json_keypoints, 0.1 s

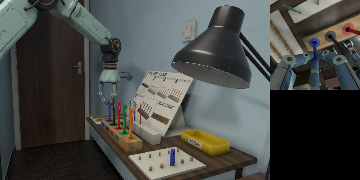R 504 106 129, -1 1 -100, -91 -42 0, 7, tips 0 -11 147, 10 6 148, -10 6 148. Base. Camera 31 -698 309, 60 79 -13, 79 -61 2
{"arm": {"points": [505.2, 105.7, 249.2, 516.6, 112.0, 129.2, 492.3, 100.8, 129.3], "thumb": [0.0, -11.4, 146.9], "index": [10.0, 5.8, 147.6], "middle": [-9.6, 5.8, 147.5]}, "base": [0.0, 0.0, 0.000]}

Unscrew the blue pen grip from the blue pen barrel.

{"arm": {"points": [505.0, 105.8, 248.9, 513.4, 110.8, 128.9, 495.3, 102.3, 128.9], "thumb": [0.0, -2.4, 142.6], "index": [-0.1, -0.3, 141.2], "middle": [-0.4, 0.6, 141.3]}}
